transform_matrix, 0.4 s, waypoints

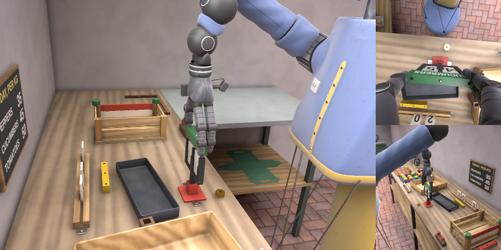R 573 131 198, -1 -2 -100, -23 97 -1, 131, tips 0 -78 178, 15 66 180, -15 85 177. Base. Camera 681 945 560, -9 -92 -38, -100 8 6
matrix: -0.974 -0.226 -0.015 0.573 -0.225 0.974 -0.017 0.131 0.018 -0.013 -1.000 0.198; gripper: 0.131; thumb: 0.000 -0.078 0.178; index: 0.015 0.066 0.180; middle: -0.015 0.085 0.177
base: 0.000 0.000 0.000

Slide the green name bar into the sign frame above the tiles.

matrix: -0.974 -0.226 -0.013 0.573 -0.225 0.974 -0.016 0.131 0.017 -0.012 -1.000 0.184; gripper: 0.117; thumb: 0.000 -0.050 0.181; index: 0.015 0.061 0.180; middle: -0.015 0.039 0.182
base: 0.000 -0.001 0.000
